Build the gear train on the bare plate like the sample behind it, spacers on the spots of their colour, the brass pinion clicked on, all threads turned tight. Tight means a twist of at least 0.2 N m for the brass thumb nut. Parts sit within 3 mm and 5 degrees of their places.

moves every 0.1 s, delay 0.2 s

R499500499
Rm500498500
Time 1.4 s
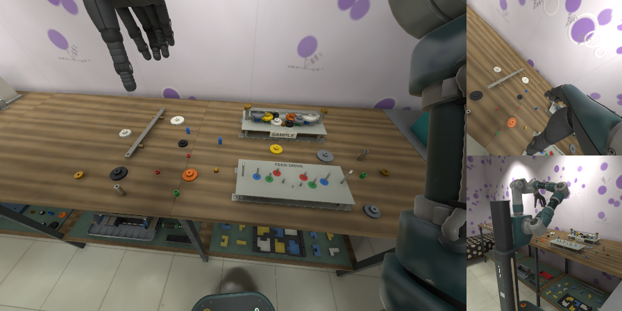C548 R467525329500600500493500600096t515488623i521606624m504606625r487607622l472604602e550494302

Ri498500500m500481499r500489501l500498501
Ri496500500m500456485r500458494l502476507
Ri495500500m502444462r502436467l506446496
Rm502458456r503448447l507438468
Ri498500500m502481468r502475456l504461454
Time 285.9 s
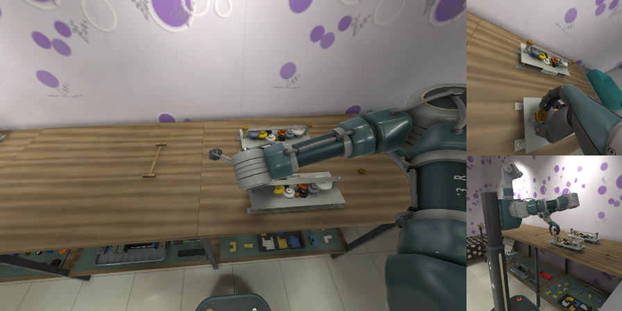C548 R522617333500600500534500594032t515523624i524570626m507570625r490540566l479539560e593541308

R499499499501463500500e532499471
R499499499501479500500
hold
hold
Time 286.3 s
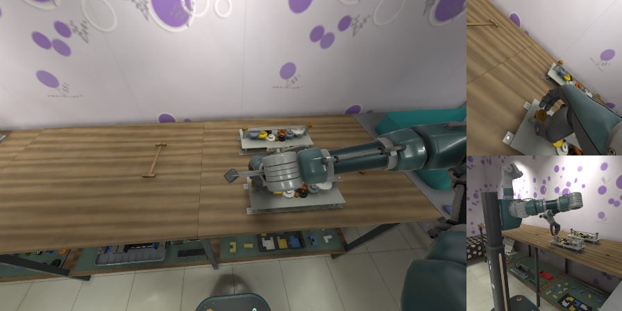C548 R522617333500600500484500599032t515523624i524570626m506571625r490540566l479539560e604541299

hold
R500500499
hold
hold
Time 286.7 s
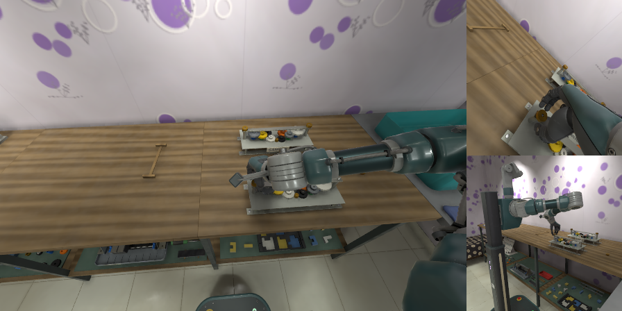C548 R522618333500600500478500597032t515523624i524570626m506571625r490540566l479539560e605541298

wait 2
Rt500502500i500497500m500497500
Rt500508500i500494500m500491500
Rt500510500m500495500
Rt500504500i500494500m500494500
Rt500499500i500499500m500499500
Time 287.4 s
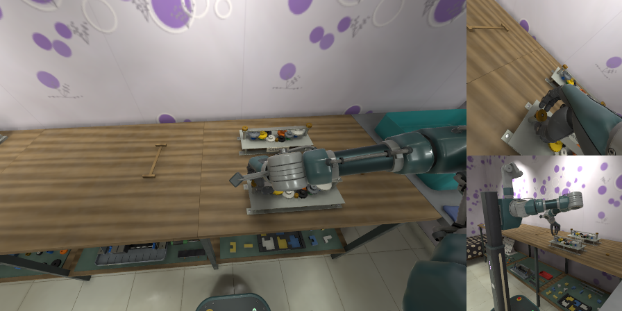C548 R522618333500600500478500598023t515527624i524566626m507566626r490540566l479539560e605541298

R500500499t501509497i499495498m500494498r500500499l500500499
Rt502520494i498490497m499491496r500500497l501500497
Rt503526490i498487495m499488494
Rt502524491m499489495r500500497l501501497
R499499499t503525490i498486495m500488495r500500497l501501497
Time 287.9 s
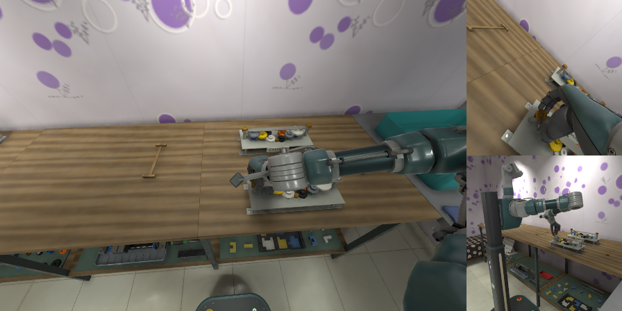C548 R522618333500600500478500598018t515530624i524564625m506562625r490540565l479539559e605541298

Rt503524491
Rr500500497l500500498
Rr500500497l500500498
hold
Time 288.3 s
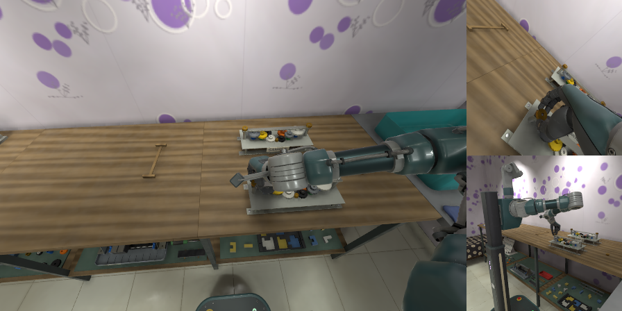C548 R522618333500600500478500598016t515531624i524563625m507562625r490540561l479540555e605541298

R498499499500513500500r500501498l500501498
R498499499499535500500e473502526
R498499499500539500500
R499499499501524500500t506524491i497487496r499501499l500501499
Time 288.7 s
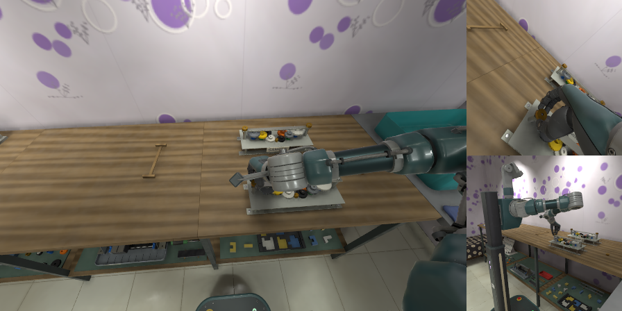C548 R522618333500600500483500599016t515531624i525563625m507562625r491540558l479540553e604542299

Rt511525491i497489497m498486494
hold
Rt514525491r500501499
R500499499499504499500t514523492
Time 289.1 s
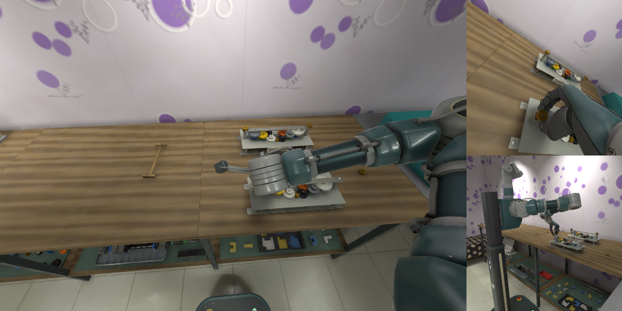C548 R522617333499600501519499598015t508532623i524561625m507563625r490542557l478541551e596542306

R499500499499524499500e480501516
R498500499499541500500t513522492m500488495
R497499499500534500500m500493497
R499500499500516499500t510520493i497489496
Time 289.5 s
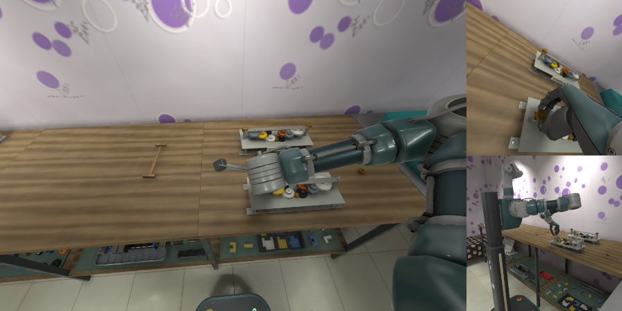C548 R522618333500600500530500595015t511531624i525563626m505560624r490542556l478542551e593543309

hold
Rt509521493m500490496
Rt509522492i497488495
Rt508523492i498487495
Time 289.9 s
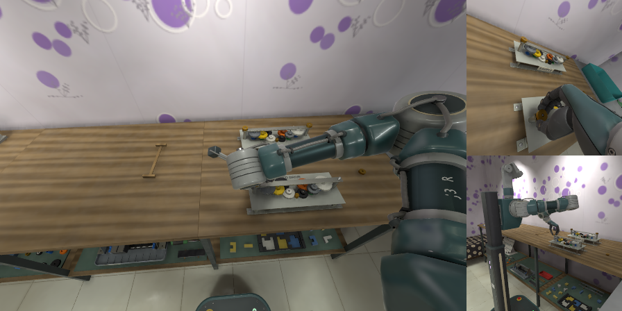C548 R522618333500600500557500582016t514531624i524563626m506562625r490542556l478542551e586545314

hold
Rt508525490i498486495m500490495
R499500500m500489495
Rt508526490
Ri497486495
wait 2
R498499500t504513496i499493498m500495498
Rt501500500i501500500m500499500
Rt500499500i500501500m500501500
Rt501499500i500502500m500502500
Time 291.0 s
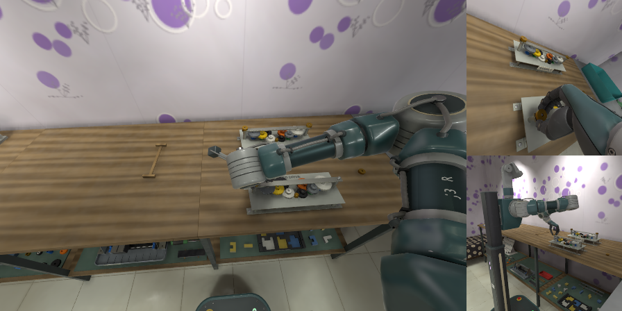C548 R522618333501600500557500582017t514530624i525563625m507561625r490542556l478542551e586545314

R498499499t501499500i499502500m500502500
Rt501498500i500503500m500503500
R499499499t501494500i500505500m500507500r500500503l500499501
Ri500505500m500507500r500499504l500498505
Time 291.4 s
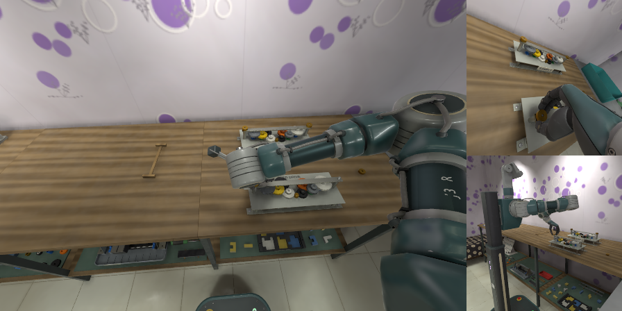C548 R522617333500600500557500582022t515527624i524565625m506564625r490542556l478542551e586545314

Rt500497500m500505500r500497504l500499504
Rm500501500r500498505l500499503
Rr500499505l500500502
hold
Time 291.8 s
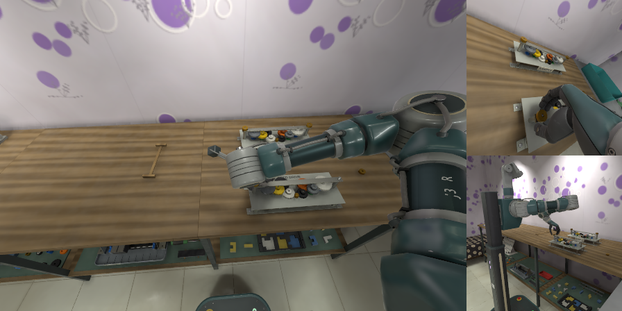C548 R522617333500600500557500582033t515523624i524570625m507571625r490540561l478540555e586545314

Rr500500502l501500502
Rr500500502
Rl500500502
R500499498l500500502
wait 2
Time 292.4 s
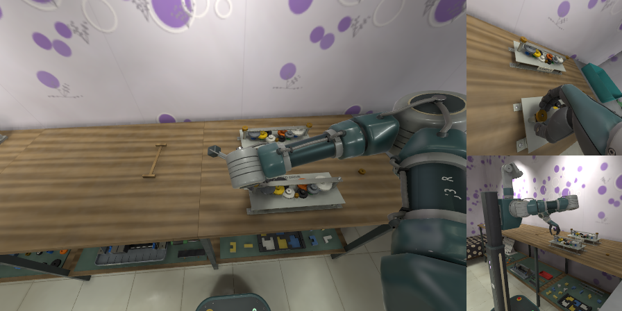C548 R522617333500600500557500582032t515523624i524570625m507570625r490540566l479540558e586545314

Rl501499500
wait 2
R499500499500478500500e519493488
R499500499500456500500
R501500498500444500500e551491462
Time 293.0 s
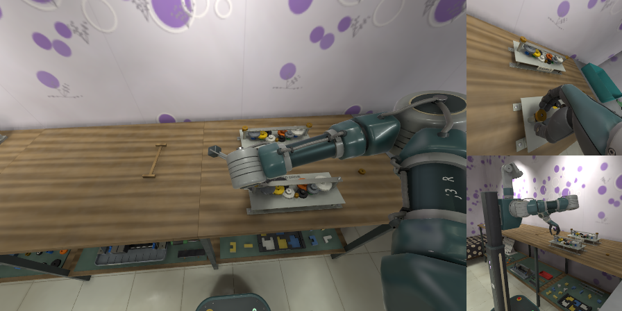C548 R522617333500600500557500582032t515523624i524570625m507570625r490540566l479539559e586545314

R501500498500446500500
R500499498501464500500
R499499499501484501500
hold
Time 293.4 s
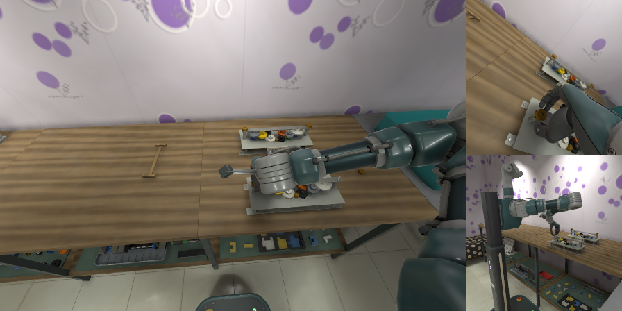C548 R522618333500600499495501600032t515523624i524570625m507570625r490540566l479539559e601542302

hold
hold
hold
R497500499
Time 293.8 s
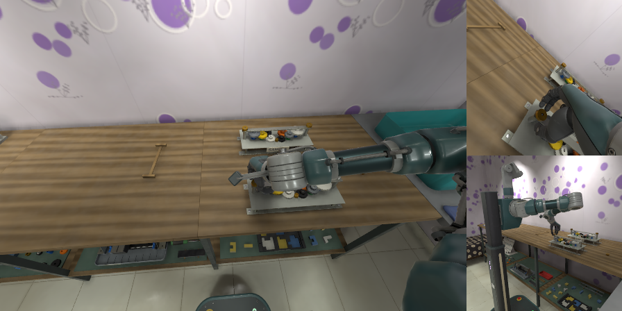C548 R522618333500600500481500598032t515523624i524570625m507570625r490540566l479539559e605542298

R496500500t500502500i500497500m500498500
R496500500t500508500i500491500m500492500
Rt500504500i500496500m500497500
Rt501509498i499496499m500496499r500500499
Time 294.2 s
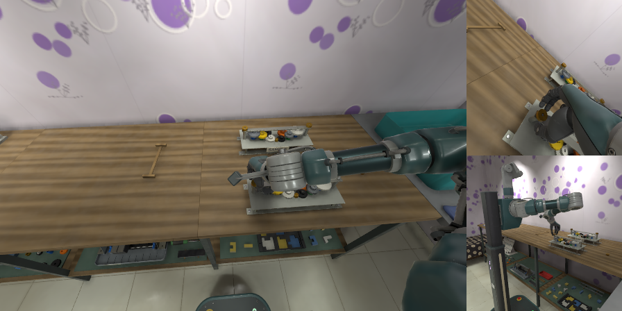C548 R521618333500600500481500598032t515523624i524570625m507570625r490540566l479539559e605542299

Rt502520494i498492497m499492497r500500497l500500498
Rt503531488i498485495m499486494
R499499500500502499500t503530488m499486494r500500497l501500497
R499499500500511499500t503531487i498485495m500486494r500500497
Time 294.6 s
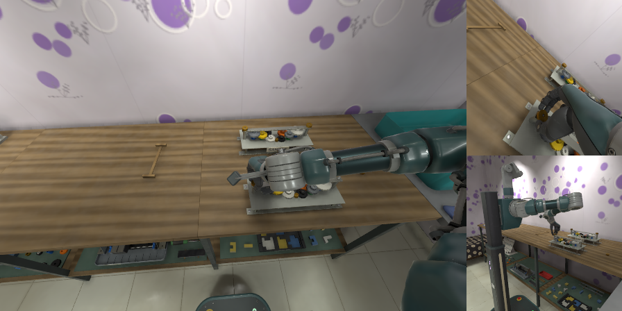C548 R521618333500600500481500598019t515530624i523563625m506565624r490540565l479539559e604542299

R499499500500521500500r500500497l501501497e484499515
R500499500501527500500r500500497
R501499500500529500500i497488495m499485493r500500497l500500498
R501499499500529499500i497489496l500500498
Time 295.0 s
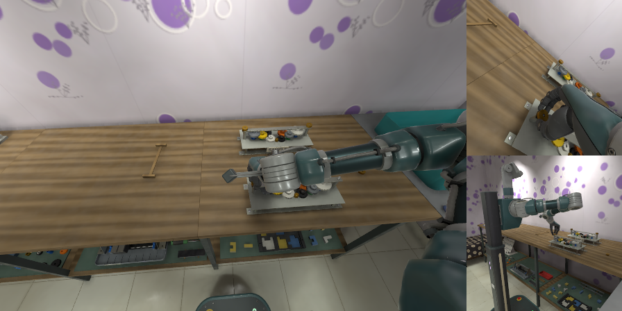C548 R521618333500600500495500600015t516532623i524561624m507564624r490540562l480539556e601542302

R501499499500529499500m498484493r500501497l500500498e477503518
R502499499500529499500
R503499498500527499500t508529487l500501499
R503499498500518499500
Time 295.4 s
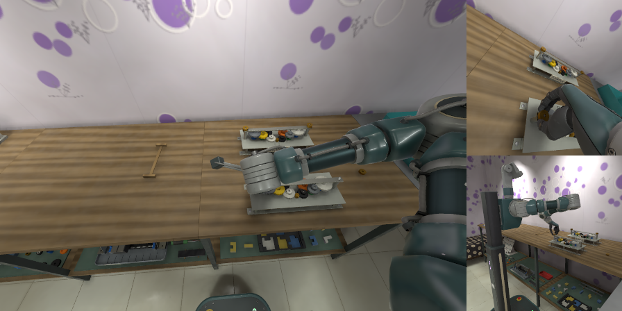C548 R521617333500600500533500594014t511532623i523559624m507565625r491540559l479540553e592543310

Rt512529488i499492497m499481492r499501499l500501499
hold
Rt514529487m498480491r499501499l500501499
hold
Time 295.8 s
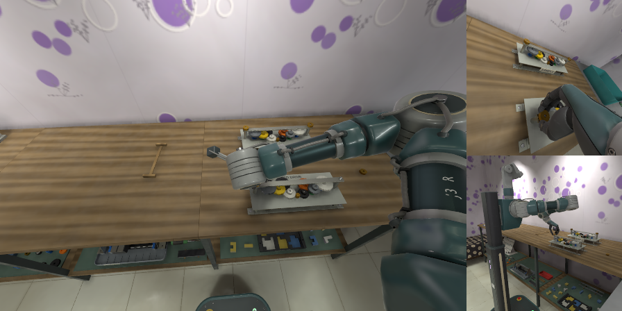C548 R521617333500600501555499583014t508532623i523557624m507566625r490541557l479541552e587545313

R503499498499508500500e496498502
R504500497499519500500t514530487m499479490r500502499
R504500497499522499500
hold
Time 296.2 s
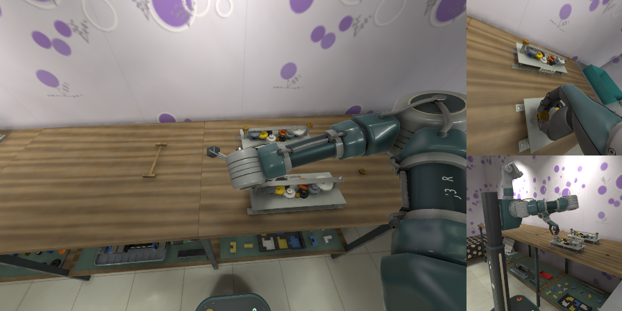C548 R521617333499600501557499582015t510532623i524557624m507567626r490542556l478541551e586544314

R504500496498506499500t503527488i498492497m496475488
Rt494518492i498491497m497482493
Rt492513494i498488496
R500500493t494512494
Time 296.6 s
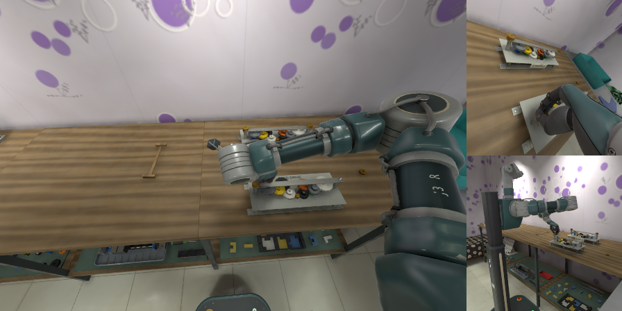C548 R522617333500600501572499569000t527549618i523557624m506561624r490543555l478542551e582546315

Rt493504499i499494498m501493497r500499502l500499501
R499499494t491487504i500505500m500503500r500498506l501498505
Rt489476506i501512501m500510501r500499506l501497506
Rt488472506i501512501m500511501r500498508l501499507
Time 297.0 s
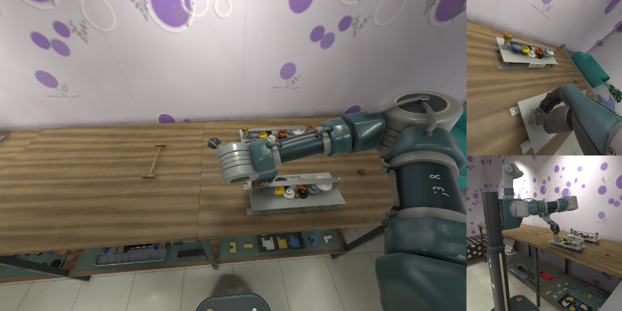C548 R522617333500600501573499568000t529549618i524557624m506559624r490543556l478541551e582546315

R499501494499499500500t485469506i500509501m500509501r500499505
R500503495t483472503m500503500r500499503
Rt491491500r500500502l500500501
Rt499503500r500500501
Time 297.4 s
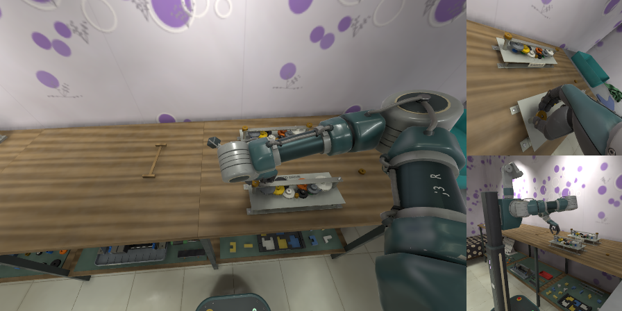C548 R522616333500600500573500569028t520526624i525569625m506570625r490540565l479539558e582546316

Rt503508500
hold
Rt502503500
hold
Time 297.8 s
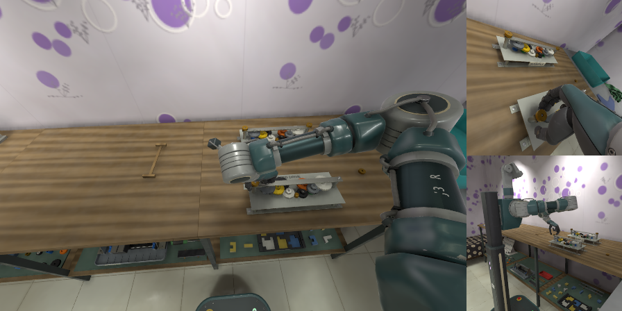C548 R522617333500600500573500569035t513520624i524570625m506571625r490540566l479539559e582546316

Rt501501500
R499500499500490500500
R499500499500472500500e521492488
R500500499501458500500
R500499499501453500500e538489474
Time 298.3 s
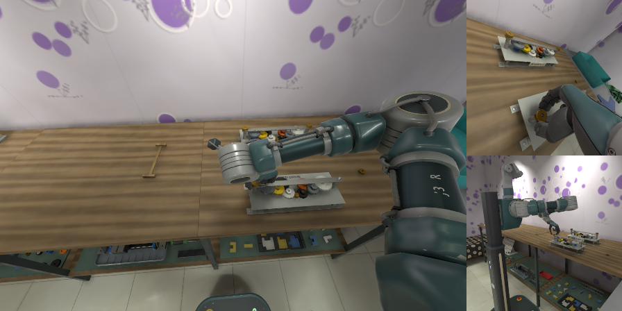C548 R522617333500600500570500572032t515523624i524570625m506571625r490540566l479539559e583546315

R499499499501453500500
R498499499500453500500
R499500499500462500500
R500499500501479500500
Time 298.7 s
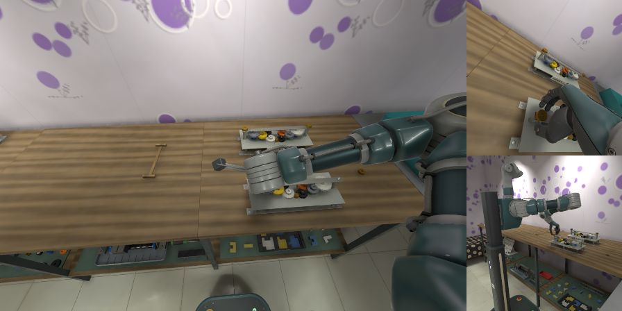C548 R522618333500600500516500599032t515523624i524570625m506571625r490540566l479539559e596542307

hold
hold
hold
hold
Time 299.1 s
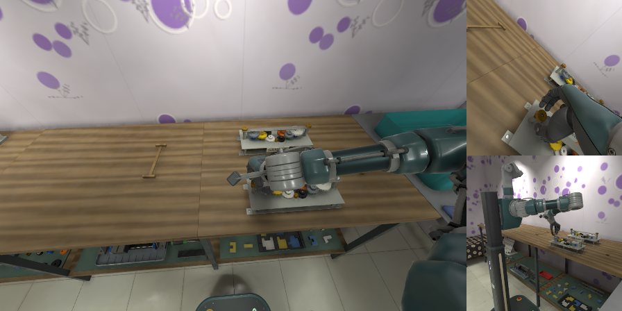C548 R521618333500600500481500598032t515523624i524570625m506571625r490540566l479539559e604543299

R499501498
R499501498t500502500i500497500m500498500
Rt500507500i500491500m500493500
Rt500506500i500494500m500494500
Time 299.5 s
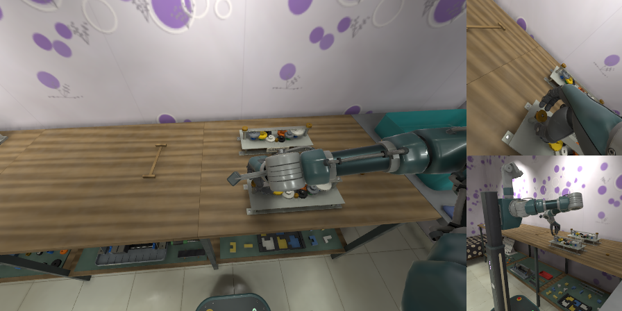C548 R521618333500600500481500598032t515523624i524570625m506571625r490540566l479539559e605543299

Rt501509498i499496499m500497499r500500499l500500499
Rt502520494i498491497m500492497r500500497l501500498
Rt503530488i498485494m499487494l501500497
R499499500500502500500t503530487i498484494m499486494r500500497
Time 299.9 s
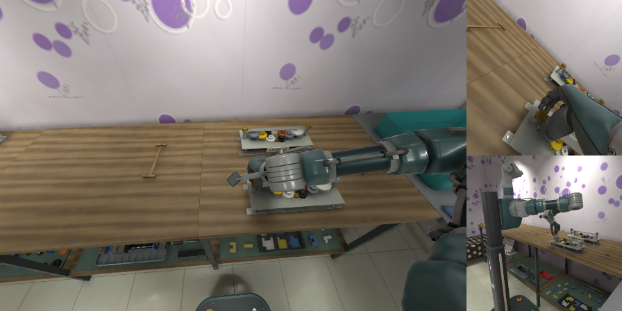C548 R521618333500600500481500598020t515529624i524564625m506565624r490540566l478539559e605543299

R499499500500511500500t504530487i498484494r500500497l501500497e493499507
R499499500500521500500m500487495r500500497
R499499500500527500500r500500497l500500498e477498520
R499499500500529500500r500500497l500500498
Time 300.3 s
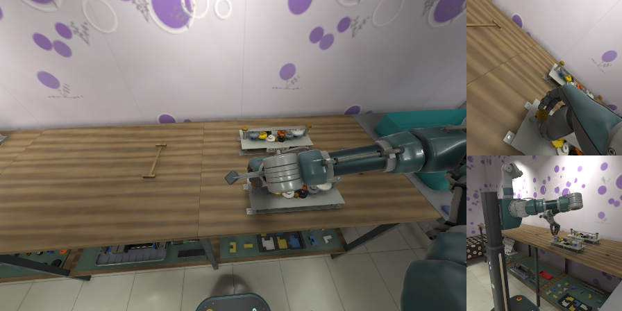C548 R521618333500600500490500600016t513532623i525563625m505563624r490540562l479539556e603543300

R499499500500529500500t509530488m500486494l500500498
R500499499500529500500
R501499499500529499500t512530487i497488496m499484493r500501498l500501498
R502499498500527499500e477503514
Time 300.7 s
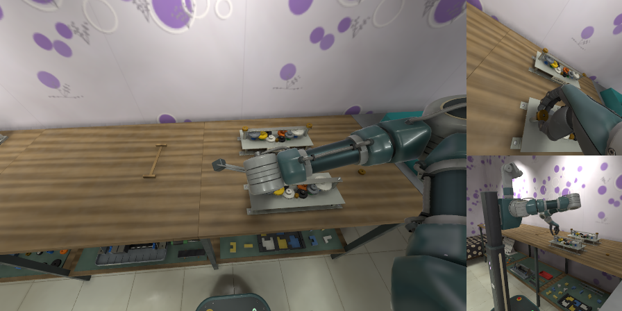C548 R521618333499600500529500596015t512532623i525559624m506564625r490540559l479539553e595543308

R502499498500518499500
R503500498500509499500i497492496m499481491r499501499l500501499
R502500498
hold
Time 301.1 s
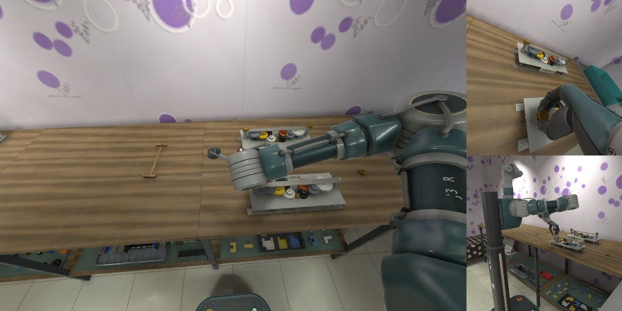C548 R522618333500600501555500584014t512532623i524558624m506566625r490541557l479540551e587545313

Ri497488496m498482492r500502499l500501500
R501500499499507500500
R502500499499518500500
R502500498499521500500t511529487
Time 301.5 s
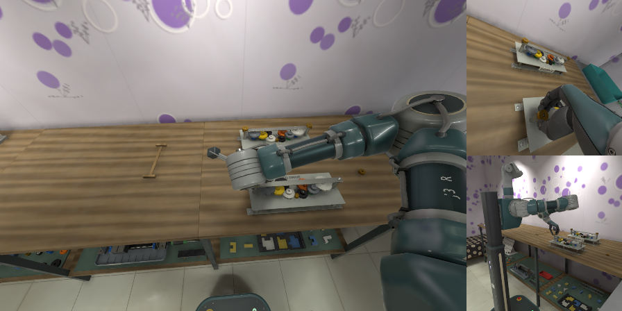C548 R521618333500600501556499583015t513532623i524560624m506565625r490542556l478541551e586545314

R502500498500513499500
R502500497500505499500
Rt515530487i497490496
hold
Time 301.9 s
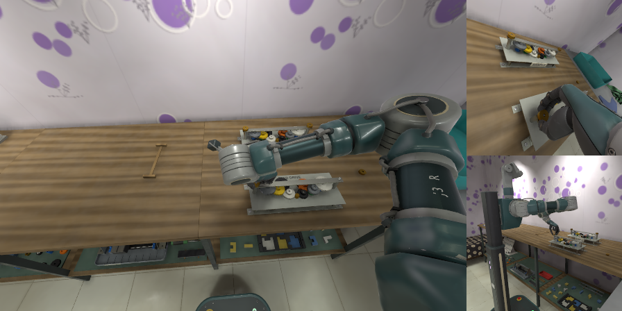C548 R522618333500600501571500570014t510532623i524559624m505565625r490543556l478542551e583547315

R502500497499503499500
R502500497499513500500e492492503
R502500497499522500500e484485506
R503500496499519499500t506529487i497488495m500479490
Rt494520490m500483493
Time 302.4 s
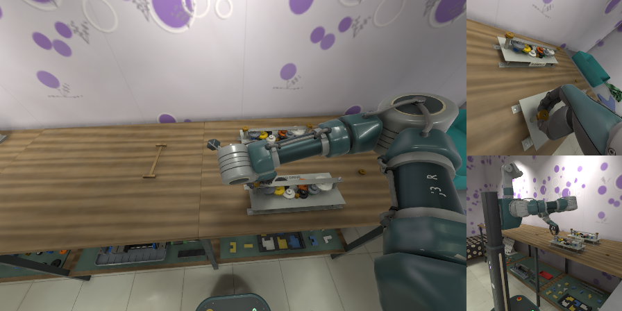C548 R521617333499600501575500566012t518534623i524558624m505565625r490543556l478542551e581545316

Rt493513494i498488496m500485494
R498500493t492510496
Rt491508497m500488495
Rt492505498i499492497m499490496r500500501
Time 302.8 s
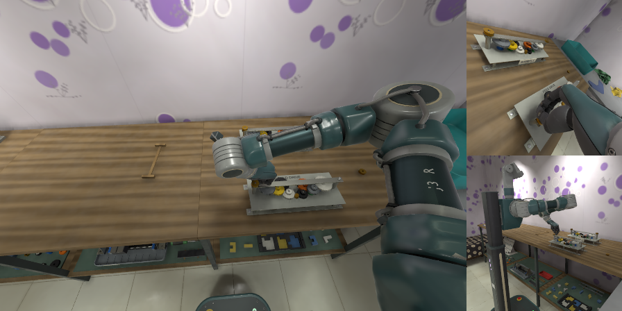C548 R522617333500600501585499552000t527551617i523556623m506559624r490543556l478542551e577542317

R498500493t491492503i500501499m500498498r500499504l500499501
Rt489477506i500511501m500507500r500497509l500499505
Rt488472507i501514502m500510501r500499506l501498505
R498500493t486467507m500510501r500499503
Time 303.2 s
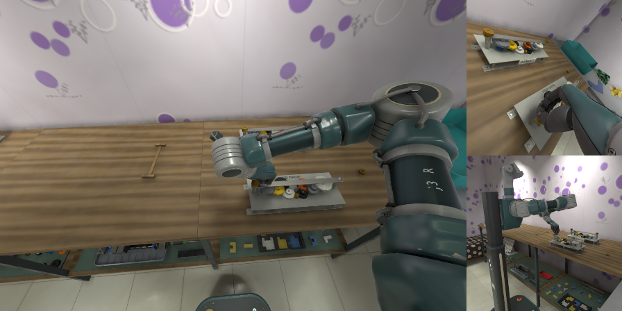C548 R522617333500600501585499552000t527551617i523557624m506561625r490542558l478541552e577542317

Rt484465506i500506501m500506501r500500502l500500502
Rt482463506m500502500l500500502
Rt479462504r500500502
Rt493491500r500500502l500500502
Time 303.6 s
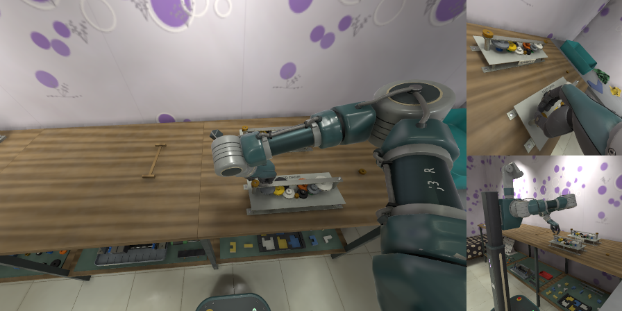C548 R522616333500600501586500552024t522531622i524570626m506571625r490541564l478540556e577542317

Rt503509500
Rt507515501l501500501
Rt506512500
hold
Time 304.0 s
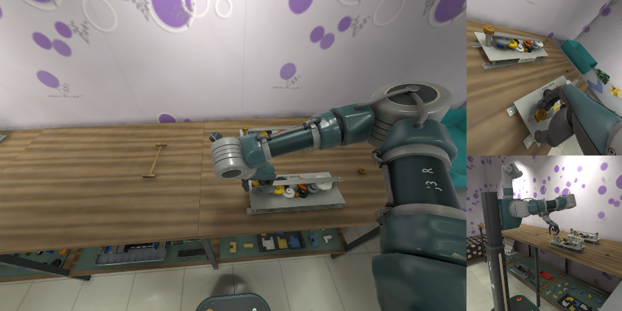C548 R522617333500600500585500552038t512517625i523570626m506571625r490540566l478540559e577543318

R499499499500496500500l500499501
R499500499500478500500e512492494
R500500499500457500500
R500500498501445500500e540487477
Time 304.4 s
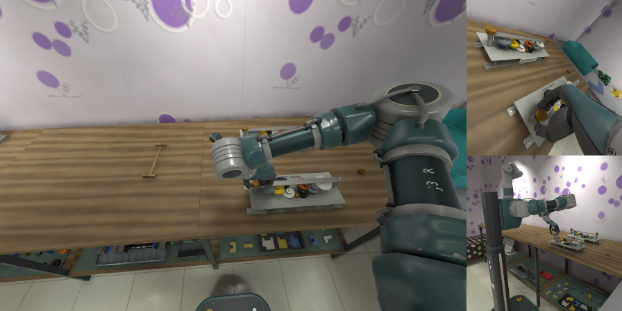C548 R522617333500600500583500556032t515523624i523570626m506571625r490540566l479539559e577543318

R500500498501443500500
R499500499500442500500e551493463
R499499499500446500500
R499499499501464500500
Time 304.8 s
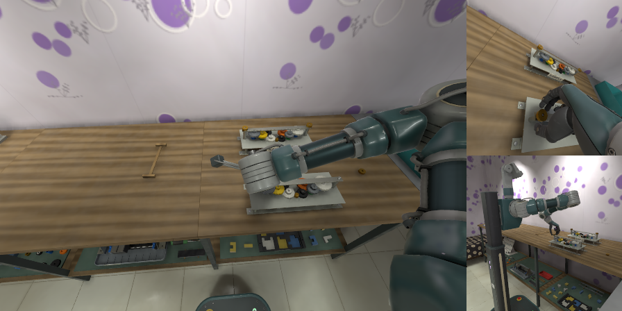C548 R522617333500600500523500597032t515523624i523570626m506571625r490540566l478539560e590538310

R499499499501485501500e513499487
hold
hold
hold
